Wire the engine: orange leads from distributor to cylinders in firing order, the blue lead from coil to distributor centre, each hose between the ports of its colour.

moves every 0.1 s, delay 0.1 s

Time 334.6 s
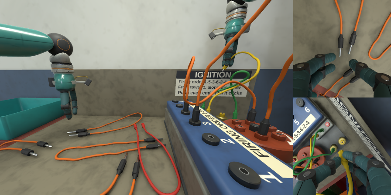C514 R586490357500600500566500575001t500491645i512509647m488510647e591452286 L426539337498600499548500412024t500521646i512480647m488480647e396487270 E496513

R501505497500499490500 L505514504500500499500
R502509494499499483500e504496497 L507523506
R503514492498498479500t500516492i500480489m500485493 L508528507500499499500
R503527492498498479500 L506528505500499499500
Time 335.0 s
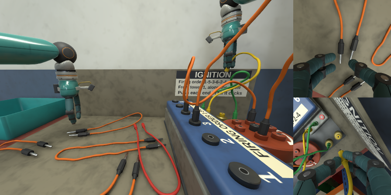C514 R587493355518598499564489576001t500491645i512509647m488510647e592451285 L428546339499600499548500412023t500520646i512480647m488481647e399489271 E496513

R503542494498498482500t500515493i500481490m500486493 L503525502e504509501
R502547496498499489500 L501519501
R501545498499500495500m500486494 L500514501
R500543499 L498511504
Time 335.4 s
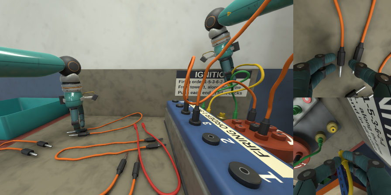C514 R588510353540592497559477578001t500491645i512509647m488510647e593456285 L429556340500600499549500413023t500520646i512480647m488481647e401494271 E496513

R500542500 L496509506
R500540501 L498506504
R500536500
R500528500 L500501500m500499500
